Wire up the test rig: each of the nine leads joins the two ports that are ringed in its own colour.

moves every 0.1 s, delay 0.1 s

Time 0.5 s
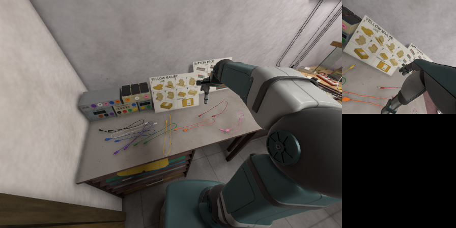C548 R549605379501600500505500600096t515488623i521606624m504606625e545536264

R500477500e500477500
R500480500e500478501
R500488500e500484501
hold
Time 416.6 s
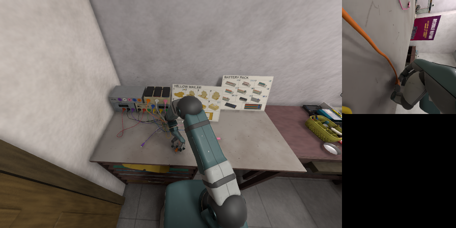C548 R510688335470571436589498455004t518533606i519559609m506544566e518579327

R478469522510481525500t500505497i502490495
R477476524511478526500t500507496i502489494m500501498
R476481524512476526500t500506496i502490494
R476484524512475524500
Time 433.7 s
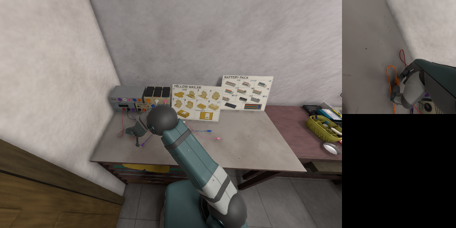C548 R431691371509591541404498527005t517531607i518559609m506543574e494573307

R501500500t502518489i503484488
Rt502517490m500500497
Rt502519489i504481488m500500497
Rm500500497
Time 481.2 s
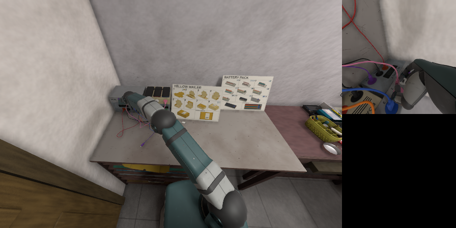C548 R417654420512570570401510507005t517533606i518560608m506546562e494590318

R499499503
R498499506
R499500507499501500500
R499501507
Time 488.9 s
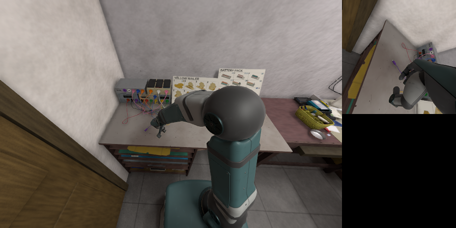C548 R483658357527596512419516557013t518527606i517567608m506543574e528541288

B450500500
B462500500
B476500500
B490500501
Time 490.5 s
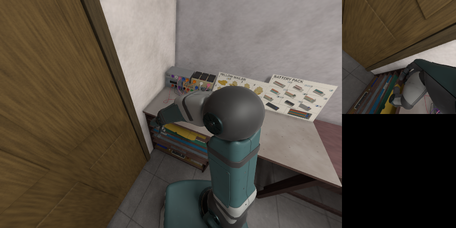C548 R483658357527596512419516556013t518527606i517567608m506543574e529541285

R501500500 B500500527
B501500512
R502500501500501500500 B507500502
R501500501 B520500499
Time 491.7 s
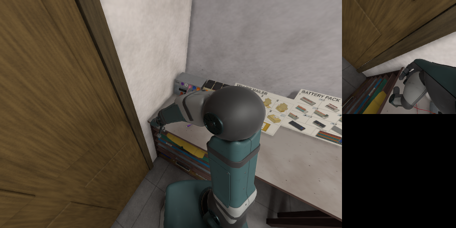C548 R483658357527596512419516557013t518527606i517567608m506543574e528541284

B530500500
B514500500
B504500494
B499500482
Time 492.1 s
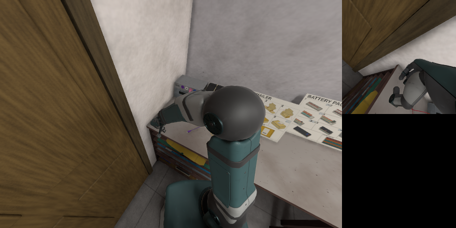C548 R483659357527596512419516557013t518527606i517567608m506543574e528541284

B499500465
R501500502 B500500450
R501500501 B500500438
R501500500 B500500429
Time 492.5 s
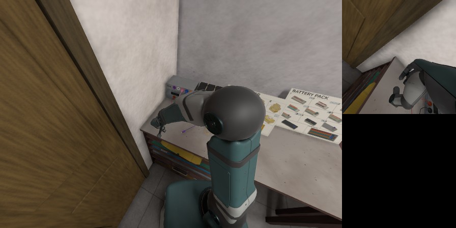C548 R484658357527596512419516557013t518527606i517567608m506543574e527541284

R501500500 B500500424
B500500423
B500500426
B500500431
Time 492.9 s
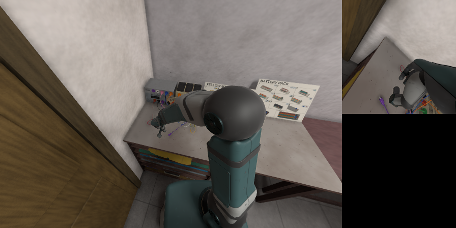C548 R484658357527596512419516557013t518527606i517567608m506543574e528541284

B500500440
B500500453
R500500499 B500500468
B500500484
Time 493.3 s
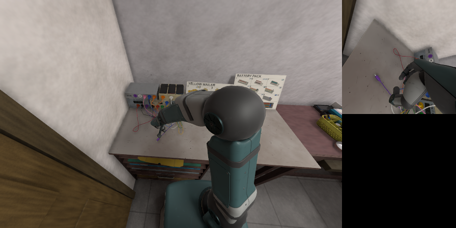C548 R484658357527596512419516557013t518527606i517567608m506543574e527541284

R499500500 B506500495
R499500500 B518500501
B529500501
B530500501
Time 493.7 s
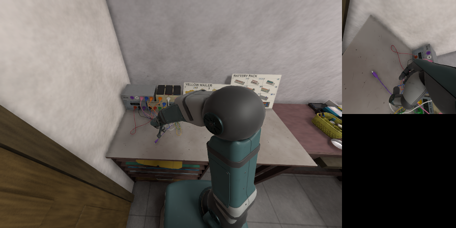C548 R483658358527596512419516557013t518527606i517567608m506543574e528541284

B519500500
hold
hold
hold
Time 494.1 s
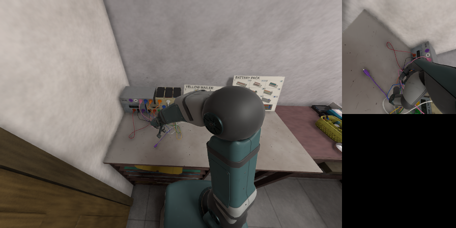C548 R483658357527596512419516557013t518527606i517567608m506543574e528541285

hold
hold
hold
hold
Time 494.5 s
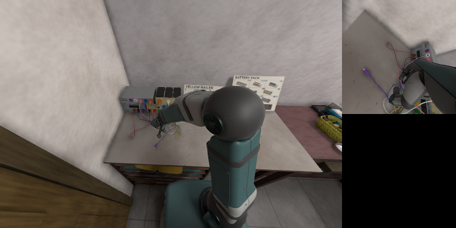C548 R483658357527596512419516557013t518527606i517567608m506543574e528541284

hold
R507502504500503501500
R516505508500507502500
R530509516500514503500
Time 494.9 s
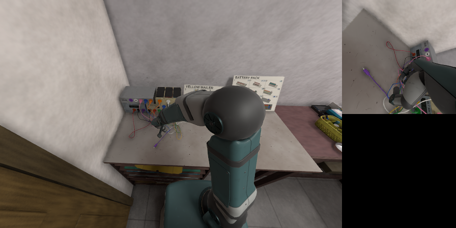C548 R485659358527596511421515559013t518527606i517567608m506543574e528541285

R542513523499519505500
R551515527500523506500
R556517528500524506500
R558517529500525506500
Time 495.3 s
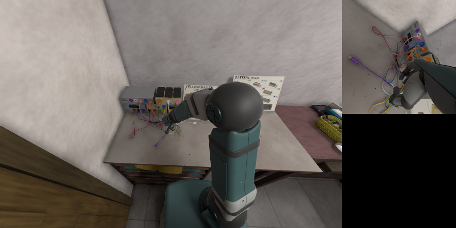C548 R499664365523597505435511575013t518527606i517567608m506543574e531542290

R558517529501525506500
R559517530502524506500
R559517530502523506500
R560517529502523506500
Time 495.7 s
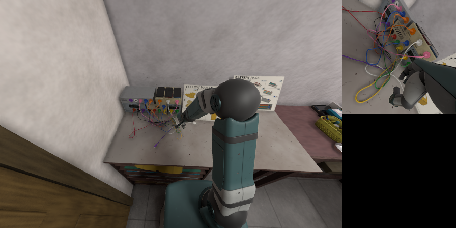C548 R523671378513599498468506595013t518527606i517567608m506543574e537546299

R559517528502523506500
R557516527503521506500
R552515526503519505500
R541512520502514504500
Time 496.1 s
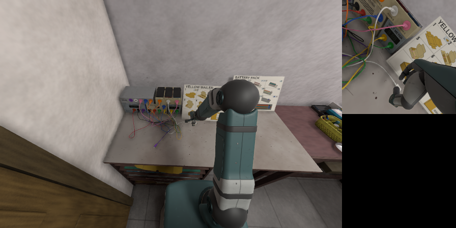C548 R542677388504600498494502600013t518527606i517567608m506543574e545552309

R528508513502510503500
R515503506
hold
hold
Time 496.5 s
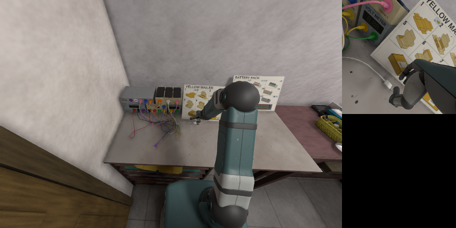C548 R554681394500600500510500600013t518527606i517567608m506543574e550557314

hold
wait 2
R498505498
R496511496500499500500
R494517495
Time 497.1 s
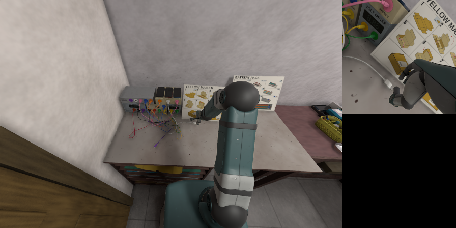C548 R554681394500600500510500600013t518527606i517567608m506543574e550557314

R494520495500499500500
R496520496500499500500
R497516498
R499509499
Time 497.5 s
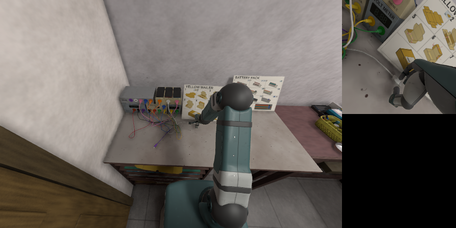C548 R552690391500600500508500600013t518527606i517567608m506543574e550560318

R499504500
hold
Ri500501501
hold
R503502496
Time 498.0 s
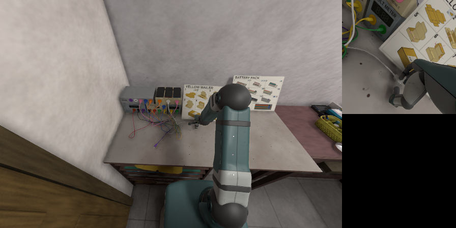C548 R552691392500600501508499600012t518527606i518566607m506543574e550562319

R509502491499502500500i499502502
R517502485499504500500
R524502481499506500500
R528502480499507500500i499501502
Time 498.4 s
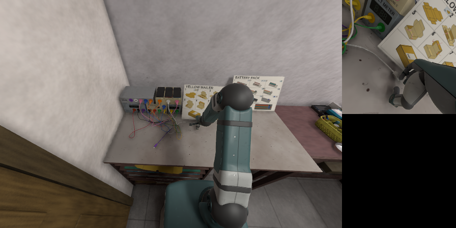C548 R555691389500600501510499599013t518527606i517567607m506543574e551561318

R530500482500507500500
R531499483500507500500i500499499
R532500484500507500500
R533500485500508500500
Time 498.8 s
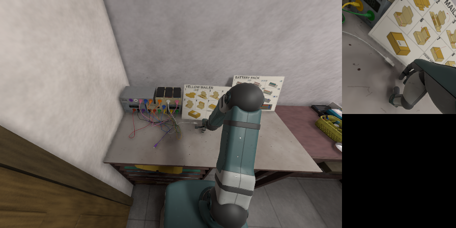C548 R566691381500600500520500598013t518527606i517568609m506543574e557559316

R533500486500508500500
R533500486500508500500
R533500486500507500500
R530500488500507499500
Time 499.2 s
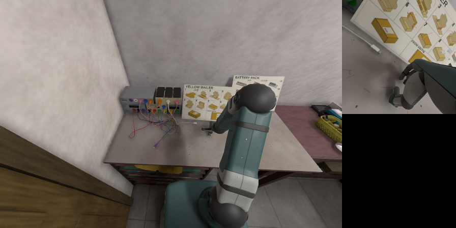C548 R579692375500600500531500595013t518527606i517567608m506543574e563558313

R526500490500506500500
R519496494499503499500
R511489498499499498500
R505483504499493494500
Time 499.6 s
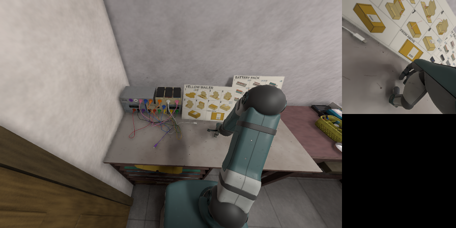C548 R589691371500600500538500592013t518527606i517567608m506543574e567558311

R505482509498486490500
R505485511497484488500
R504490509498487491500
R502495505499492494500
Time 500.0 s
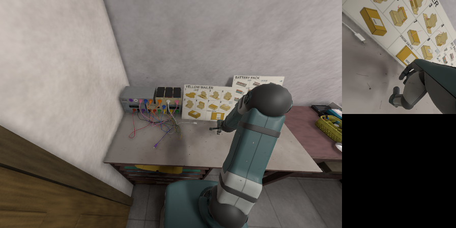C548 R591684374512599498524499597013t518527606i517567608m506543574e566555308

hold
hold
hold
R494498502500500502500t499494500i500506500
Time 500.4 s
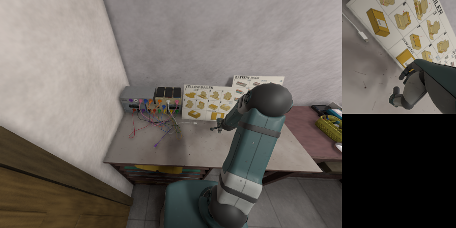C548 R592683376517598499516498599013t518527606i517567608m506543574e566554307

R487496503500501503500t497487506i498517508
R480493505501501504500t498483513i498521516
R475493506501501505500t498482516
R473493508501500505500
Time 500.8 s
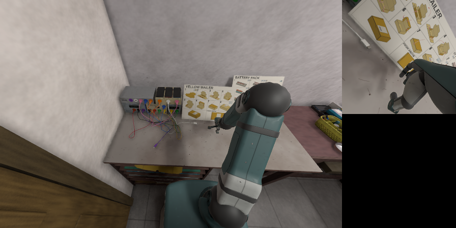C548 R586681377513599499518498598037t516513615i515586620m506543574e563553307

R472494508500500505500i500501502
R472494508500500505500
R472495508500499504500
R472496509501499504500
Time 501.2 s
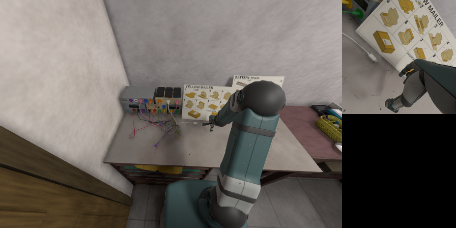C548 R575679380507600499518499598047t515504624i515590624m506543574e559552306

R471497510501498504500
R471498510500498503500
R471500510500497503500
R471501510500496502500
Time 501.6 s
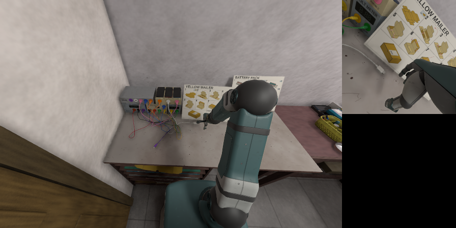C548 R565678384502600500515500599047t515504623i515589624m506543574e554552307

R472502510500495501500
R476503509500496501500
R481503507500497501500
R488502504
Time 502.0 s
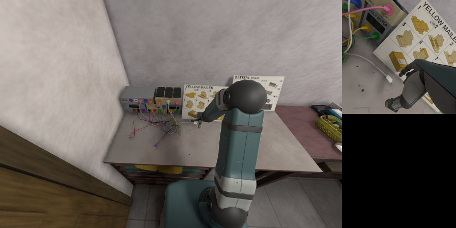C548 R554679388500600500509500600047t515504623i515589624m506543574e550553309

hold
hold
hold
R498504501
R497509503500499500500
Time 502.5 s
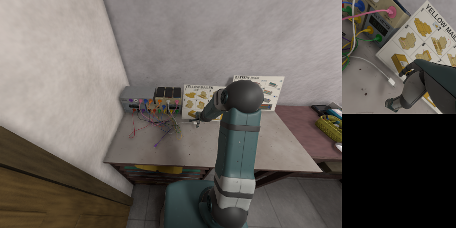C548 R552679389500600500508500600047t515504623i515589624m506543574e549553310

R497515504
R497518504500499500500
R497517503
R498514501
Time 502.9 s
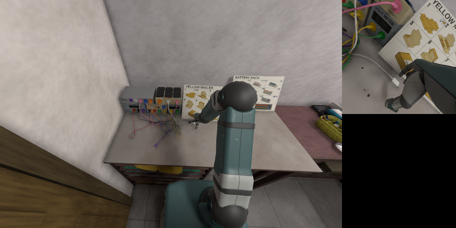C548 R550685390500600500507500600047t515504623i515589624m506543574e549557314

R499508500
hold
hold
R500500493
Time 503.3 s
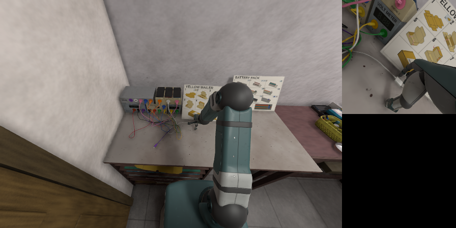C548 R550688390500600500507500600047t515504623i515589624m506543574e549559317

R500500486
R500500481
R500499479
R499500480
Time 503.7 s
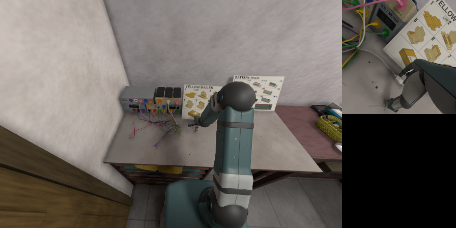C548 R550688385500600500507500600047t515504623i515589624m506543574e549558315

R499499483
R500497490
R501495497t500502498i500496495
R501493502t501508491i501488483
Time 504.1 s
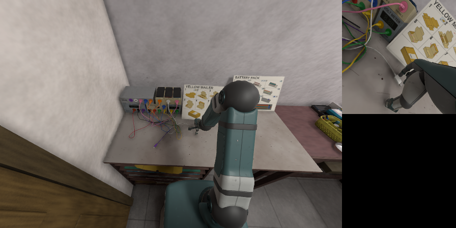C548 R550687379500600500507500600047t515504623i515589624m506543574e549555313

R502492504t501512484i501489484
R503493505t501511485i501491489
R504495506500501500500t500509491i501491497
R504496507t501509497i501495500
